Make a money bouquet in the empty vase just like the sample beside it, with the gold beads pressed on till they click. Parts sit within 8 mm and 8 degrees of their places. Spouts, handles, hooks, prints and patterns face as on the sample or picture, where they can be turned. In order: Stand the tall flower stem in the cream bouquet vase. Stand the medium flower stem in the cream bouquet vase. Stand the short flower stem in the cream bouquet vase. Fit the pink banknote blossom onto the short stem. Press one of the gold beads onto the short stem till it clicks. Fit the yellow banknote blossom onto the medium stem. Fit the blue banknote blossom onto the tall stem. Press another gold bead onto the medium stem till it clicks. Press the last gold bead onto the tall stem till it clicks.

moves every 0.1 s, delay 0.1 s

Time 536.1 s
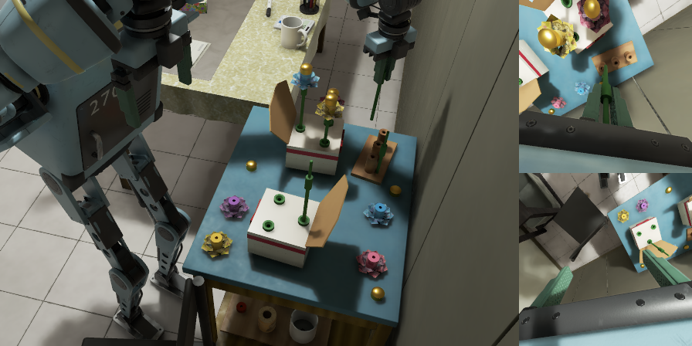C548 R463628401501600500554500584110e403610371 L572691493500600501588499547015e525639554

L459501462500502500500e500494488
L458508462500502500500
L459510463500502501500
L459512464
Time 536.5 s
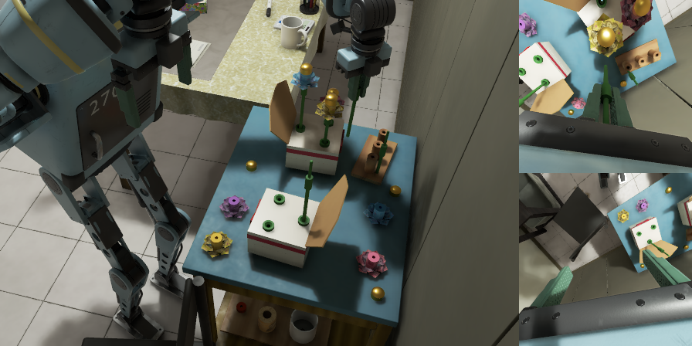C548 R463628401501600500554500584110e403610371 L554692477501600501589499545015e525638547

L459515465
L458516466500501500500e500500475
L458516466e499500473
L459517468499501501500e499503472
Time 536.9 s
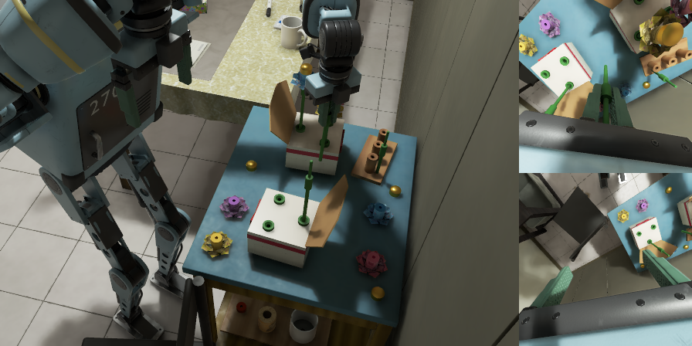C548 R463628401501600500554500584110e402610371 L536698461501600501590499543015e525639536

L462518470500502501500e498505472
L469514476e497504475
L478509483499501500500e497502483
L489505492
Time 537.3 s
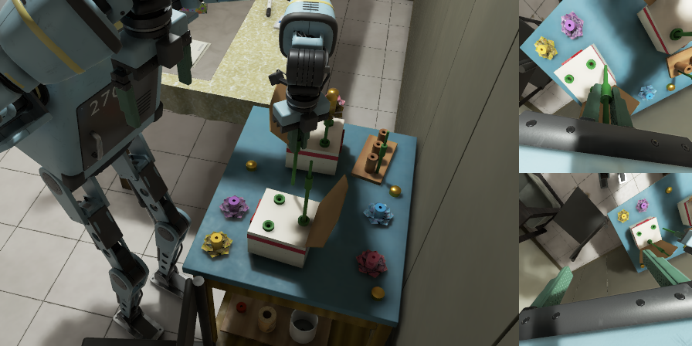C548 R463628401501600500554499584110e402610371 L521705449500600501591500541015e524640526

L497502498
hold
hold
L495501495
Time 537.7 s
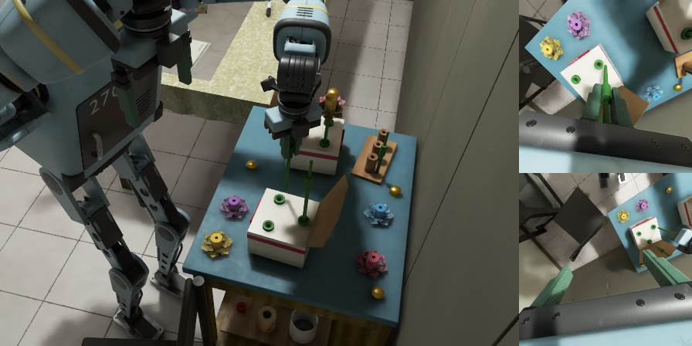C548 R463628401501600500554500584110e402610371 L520706448500600500591500541015e524641525

L490503491
L490507492
L494511495
L498516499
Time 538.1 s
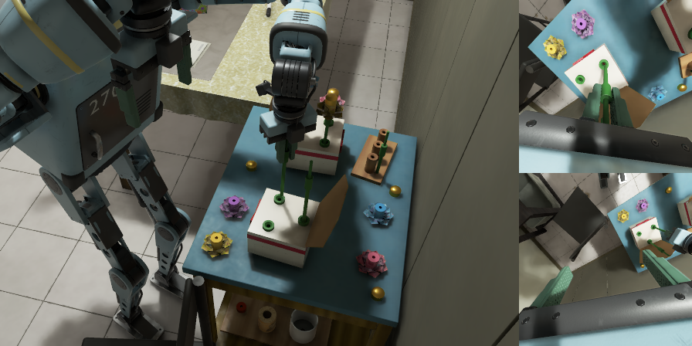C548 R463628401501600500554499584110e402610371 L516708445500600500591500541015e524642522

L500519500
L500522500
L500524500
L500521500
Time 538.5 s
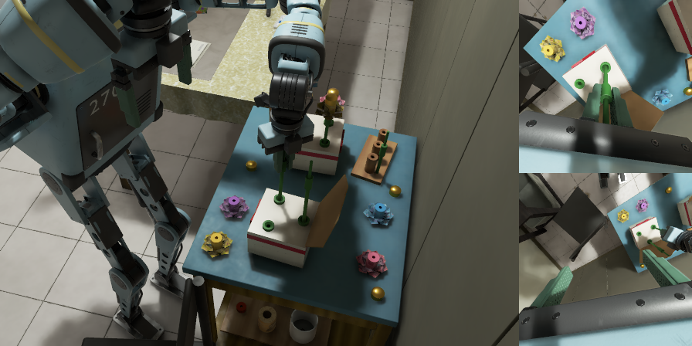C548 R463628401501600500554500584110e402610371 L516717445500600500591500541015e524647521

L500515500e500504498
L500507500
hold
L500500500
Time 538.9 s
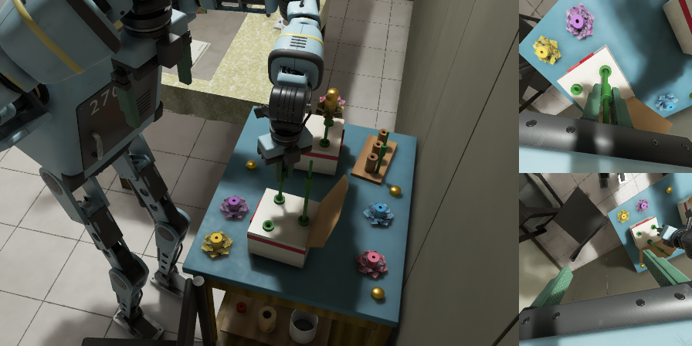C548 R463628401501600500554500584110e402610371 L516722445500600500591500541015e524648520

hold
L500500500500500500523
hold
hold
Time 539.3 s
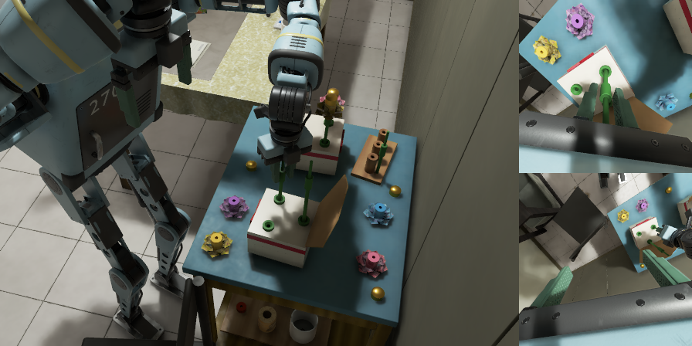C548 R463628401501600500554500584110e402610371 L516722445500600500591500541038e524648520

hold
L500498500
L500490500
L500479500
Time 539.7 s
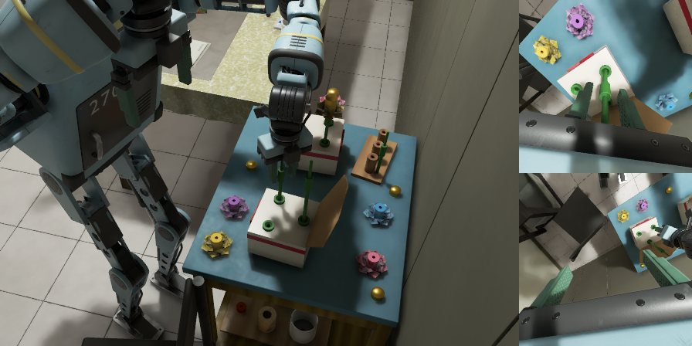C548 R463628401501600500554500584110e402610371 L516720445500600500591500541038e524648520

L501465500
L501455502500501500500
L507454506500502501500e498477510
L514460511500502501500
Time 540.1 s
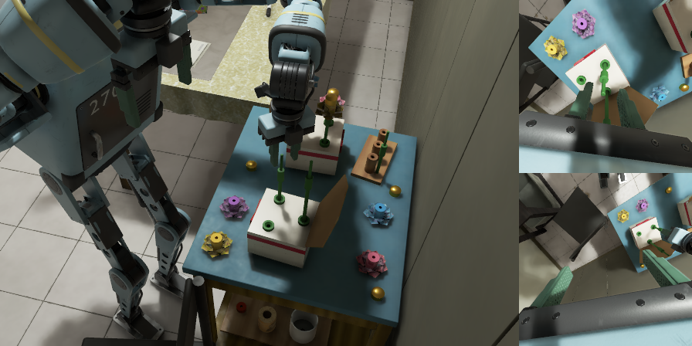C548 R463628401501600500554499584110e402610371 L517703446499600500592501540038e524640523

L525467517500503501500
L534476523500503500500
L540487526500503500500
L543496527500503500500e503501523
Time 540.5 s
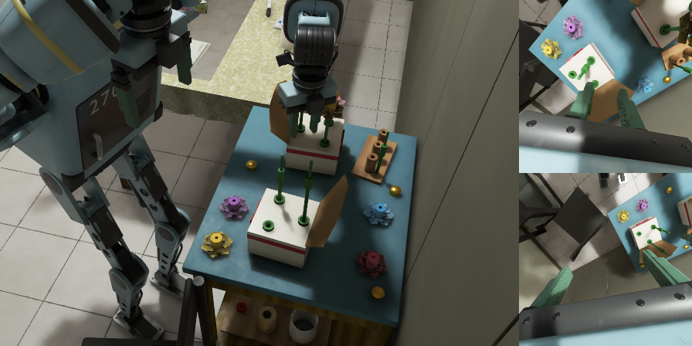C548 R463628401501600500554499584110e402610371 L531692455499600499593501536038e525637533

L544505526500502499500
L545511525500502499500
L544516525
L543520524501501499500
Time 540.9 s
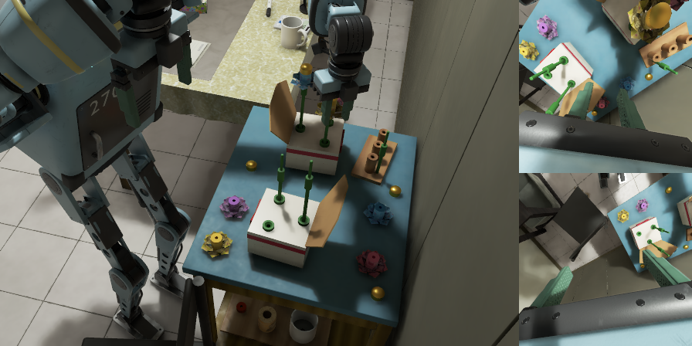C548 R463628401501600500554499584110e403610371 L550696467499600500594501533038e526641541

L542523523501501499500e502511506
L541524522500502499500e502511503
L541525521e502514500
L540526520500501499500e502515496
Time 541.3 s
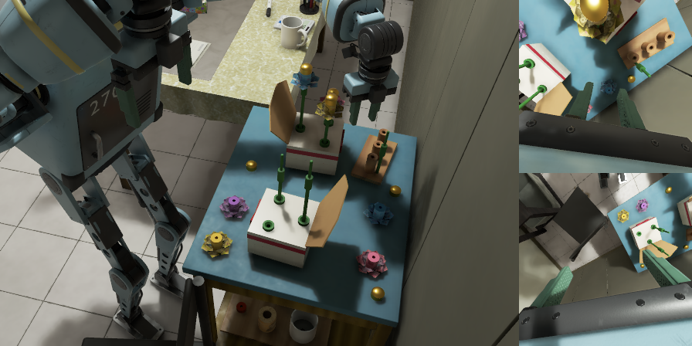C548 R463628401501600500554499584110e402610371 L568706476499600500595501531038e527646542

L539527520500501499500
L537525518500502499500
L529520514
L519514509
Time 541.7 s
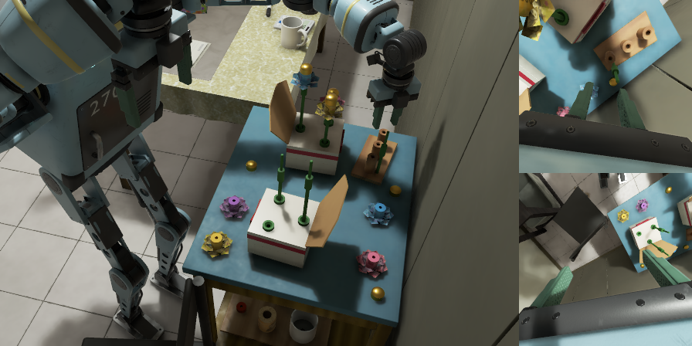C548 R463628401501600500554500584110e403610371 L583717485499600500596500529038e527653538

L510507504
hold
hold
hold
L500509500
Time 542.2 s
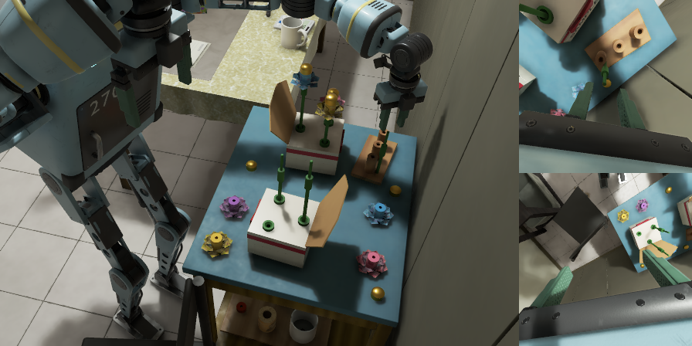C548 R463628401501600500554500584110e403610371 L585719486500600500596500529038e527655536

L500520500
L499530500
L500533500
L499534501e498515495
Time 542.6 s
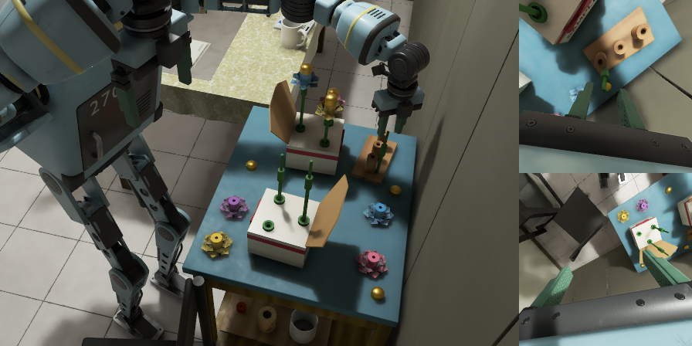C548 R463628401501600500554500584110e403610371 L585729486500600500596500529038e527661535

L500532500e498514494
L500525500e498512494
L499520500
L501508500
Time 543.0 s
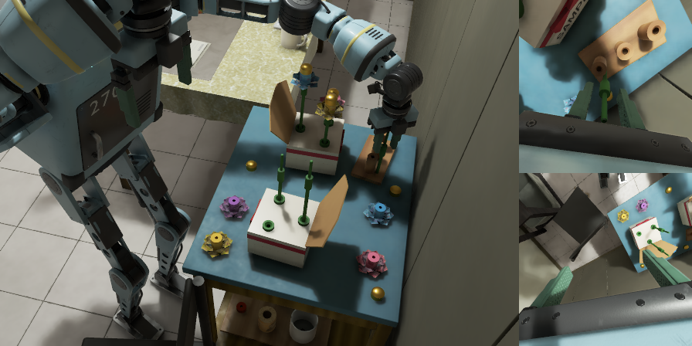C548 R463628401501600500554500584110e402610371 L585741486500600500596500529038e526666532

hold
hold
L500500500500500500475
L500500500
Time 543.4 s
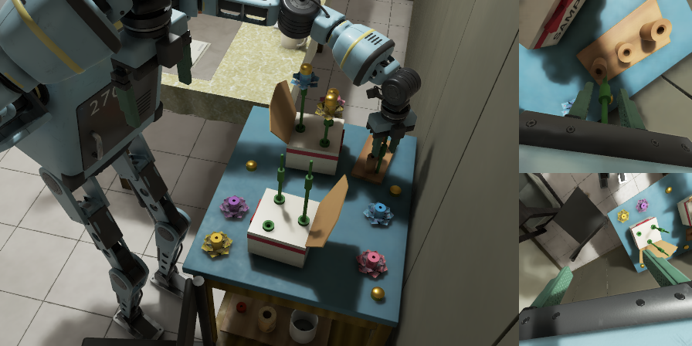C548 R463628401501600500554500584110e403610371 L585743486500600500596500529037e526667532

hold
hold
L500500500500500500497
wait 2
L500489500
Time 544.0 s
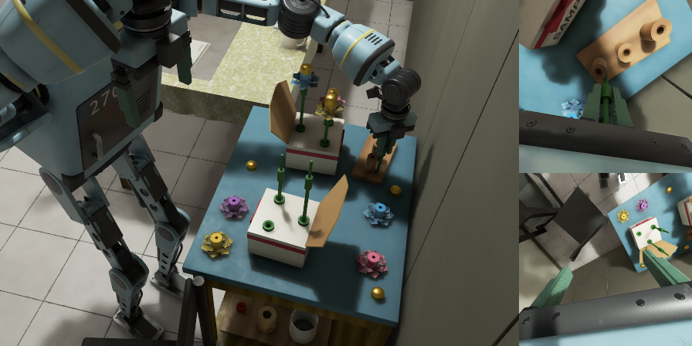C548 R463628401501600500554499584110e403610371 L585743486500600500596500529015e526667532

L500478500
L500468500
L498465500
L496462498
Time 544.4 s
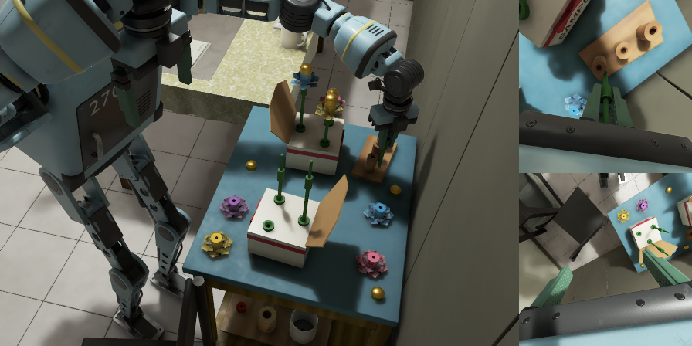C548 R463628401501600500554499584110e402610371 L585732486500600500596500529015e527660536

L492461494e501477507
L483461486e500475506
L474463479500501500500
L467470474
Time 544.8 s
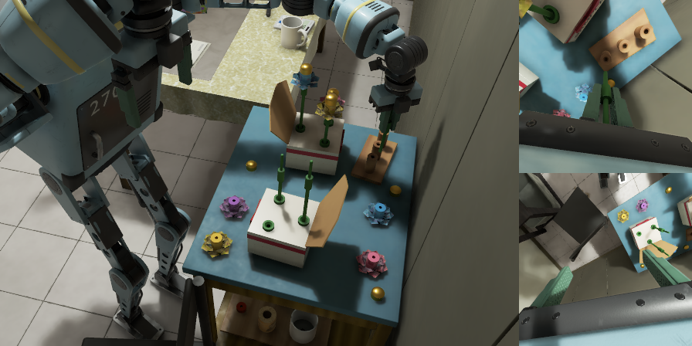C548 R463628401501600500554500584110e403610371 L580716482500600500596500529015e527651539

L463477471501500500500
L460484469501499500500
L458489467500499500500e498489489
L458494467500499501500e497490486
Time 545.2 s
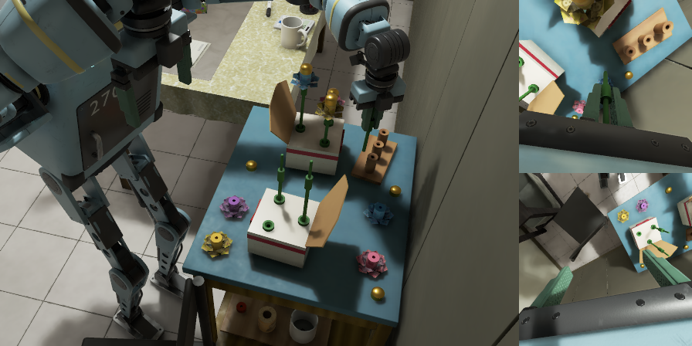C548 R463628401501600500554500584110e403610371 L563706469501600501596498529015e527646536

L457497467500499501500e497493482
L457501468500499500500
L457503468499499500500
L456507470
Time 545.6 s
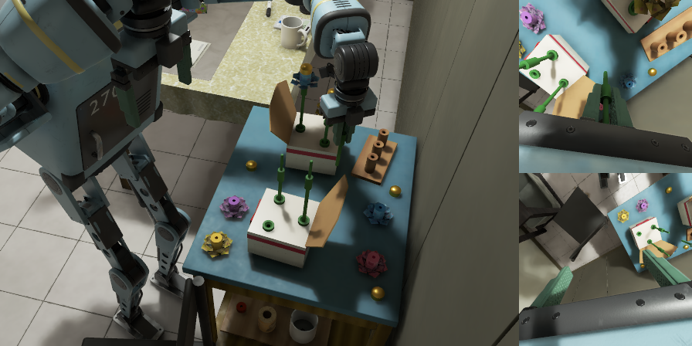C548 R463628401501600500554500584110e402610371 L545705454502600501595498530015e525644528

L456510472500499500500e496500477
L455512473e494499476
L455515475499500501500e494503476
L456516478
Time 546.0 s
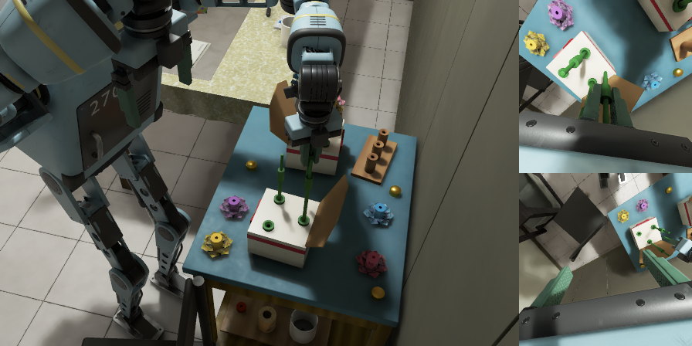C548 R463628401501600500554500584110e402610371 L526710442502600500595498531015e523644518

L458520481500501501500
L467516485500502501500
L478511489500502501500
L489506495
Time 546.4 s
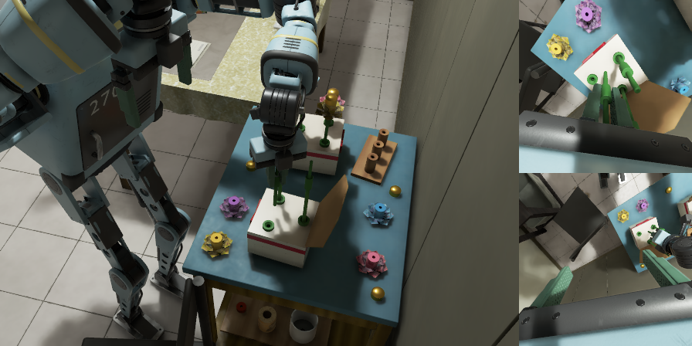C548 R463628401501600500554500584110e403610371 L510717434500600500595500530015e521648509

hold
hold
hold
hold
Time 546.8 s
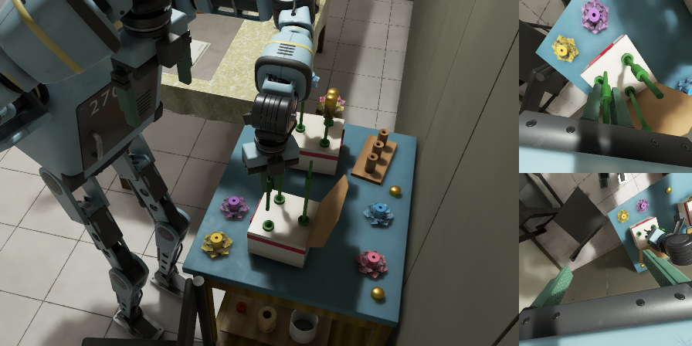C548 R463628401501600500554500584110e402610371 L508718434500600500596500529015e521648509

L501501490
L501502481
L501505480501501500500
L501508484
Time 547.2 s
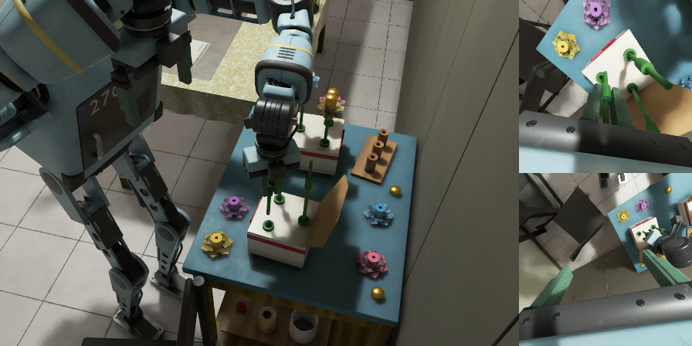C548 R463628401501600500554500584110e402610371 L508719429500600500596500529015e518650503

L501513491
L501517498e499506497
L500523501e500509498
L500526500e499513498
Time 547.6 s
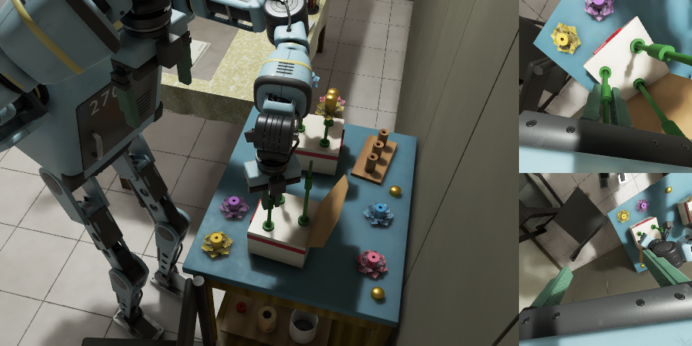C548 R463628401501600500554500584110e403610371 L508725425500600501596500528015e517653500

L501524500e499513498
L501517500
L501509500
L501503500
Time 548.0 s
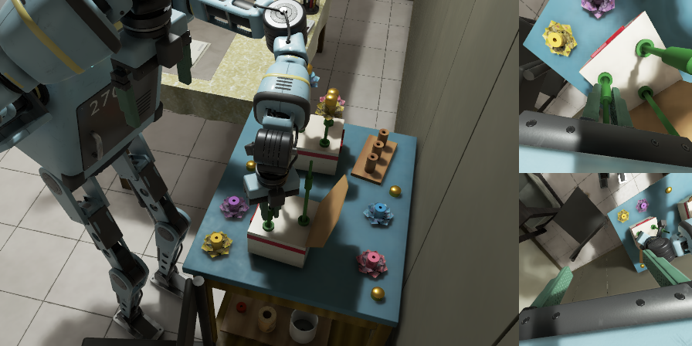C548 R463628401501600500554499584110e403610371 L508734425500600501596500528015e517658499

hold
hold
L501500500500500499523
hold
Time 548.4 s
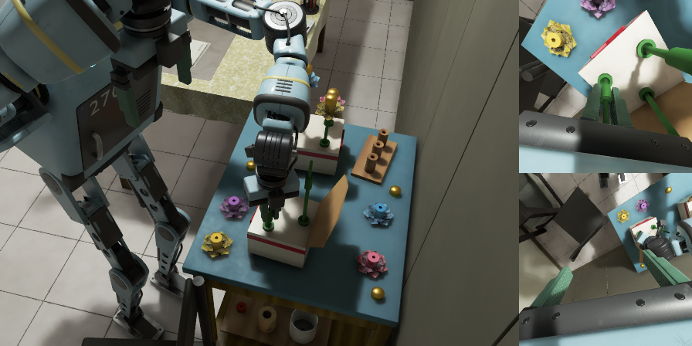C548 R463628401501600500554499584110e403610371 L508734425500600501596500528023e517658499

hold
hold
L499498500
L499490500
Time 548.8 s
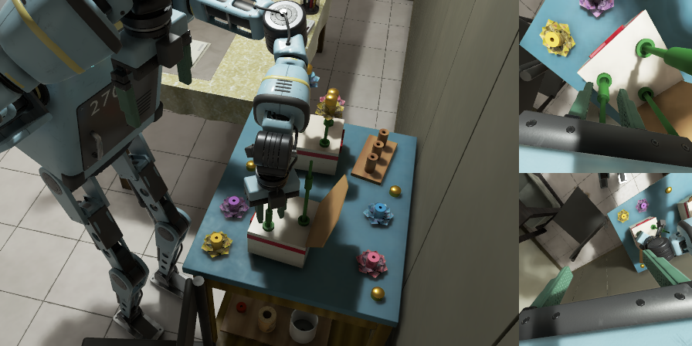C548 R463628401501600500554500584110e403610371 L508734425500600501596499528038e517658499

L500481500500499500509
L500471500500498500500
L500466499499497501500
L503471493500494501500e497484498
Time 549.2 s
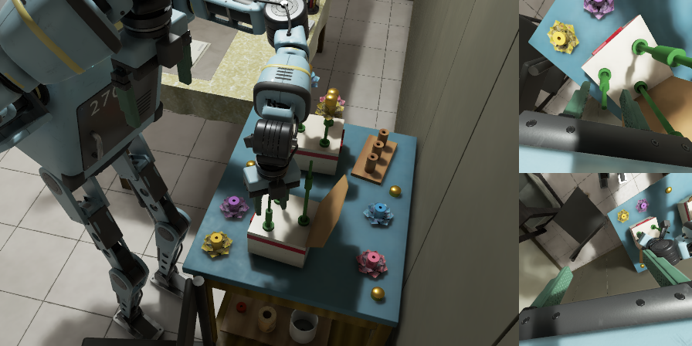C548 R463628401501600500554499584110e403610371 L509723425500600500595500531047e517652501

L507480486500492500500
L511493479
L514504476
L513511479500503500500
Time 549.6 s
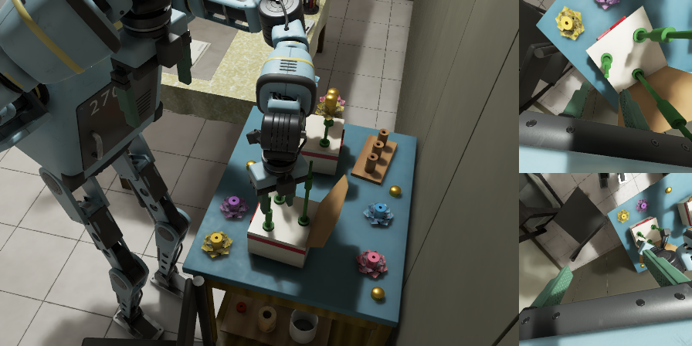C548 R463628401501600500554500584110e403610371 L513719417500600500593500538047e513651494

L511511485500505500500
L506507493
hold
L500500500499501499500
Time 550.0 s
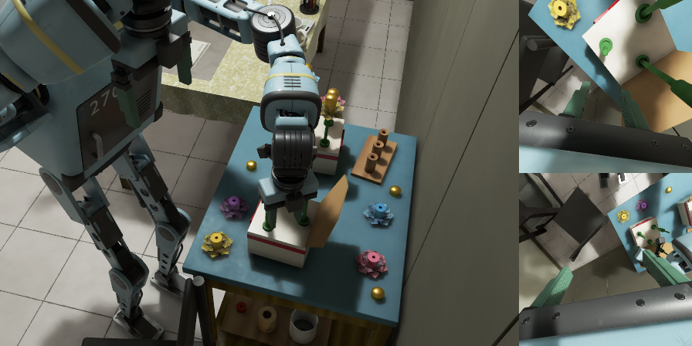C548 R463628401501600500554500584110e403610371 L516722413500600500594500534047e510655490

hold
L500500500500500500500
hold
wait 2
B503504493
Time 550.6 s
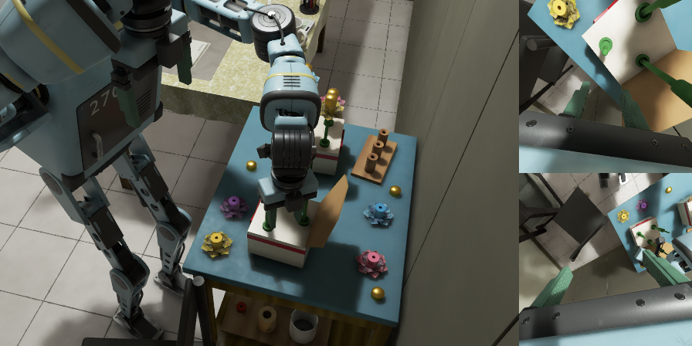C548 R463628401501600500554500584110e403610371 L516722413500600500594500533047e510655490

B509511482
B516519469
B521525458
B525529451
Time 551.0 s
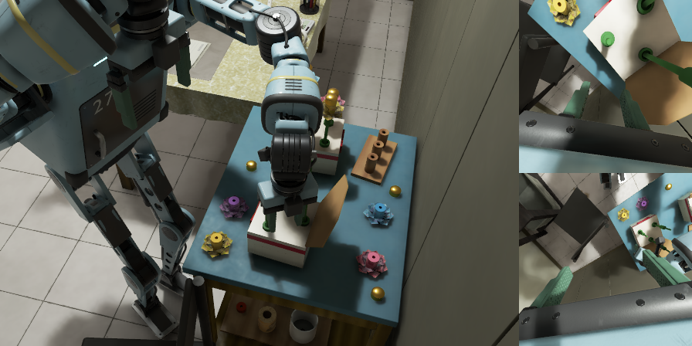C548 R463628399501600500559499580110e401610374 L517722408500600500596500527047e518655484

B527530447
B526530448
B524528451
B520524458
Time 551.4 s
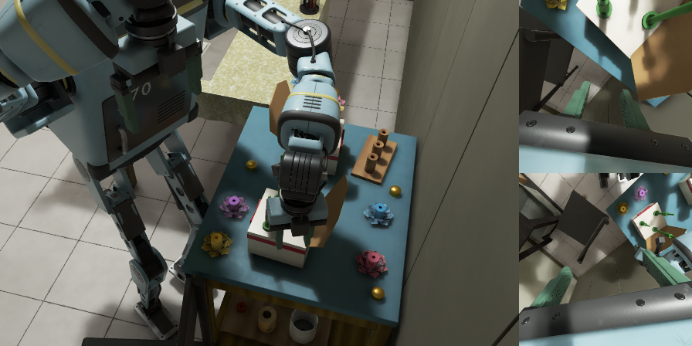C548 R466628395501600500571499570110e400610380 L520722396500600500599500511047e533655470

L500500500 B515518469
B509511481
hold
hold
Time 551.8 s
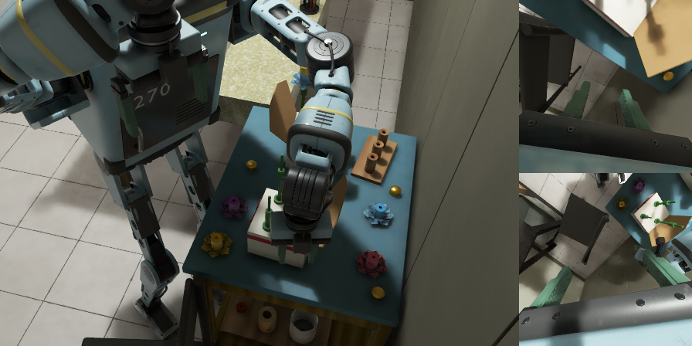C548 R467628393501600500577500564110e399610383 L521722389500600500600500503047e538655464

hold
hold
hold
hold
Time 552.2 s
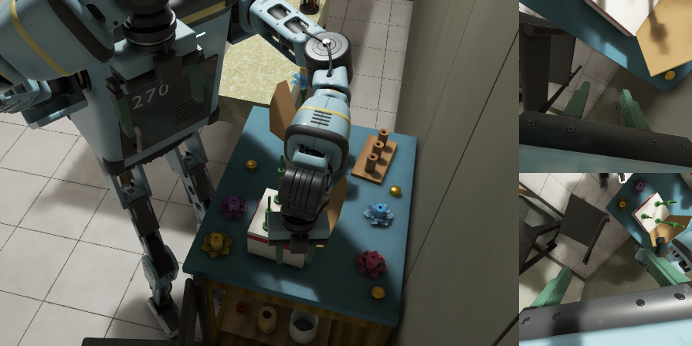C548 R466628393501600500577499564110e399610383 L520722390500600500600500503047e537655464

hold
hold
L510502500
L523504499500501500500
